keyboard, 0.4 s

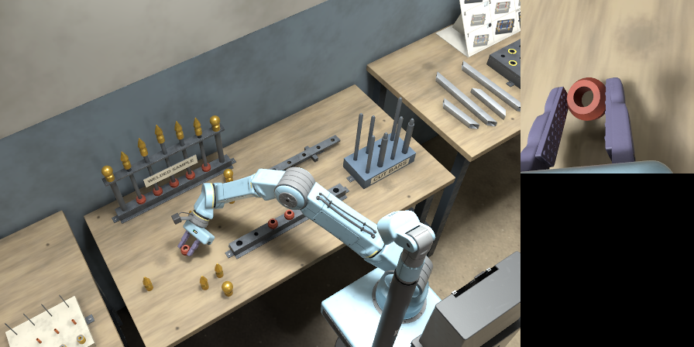R -339 1514 889, -56 57 -60, -74 -1 67, 33. Base. Camera 1562, -4 79 61, 100 6 0

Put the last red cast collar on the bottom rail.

> d83 r13 w30 q11 x33
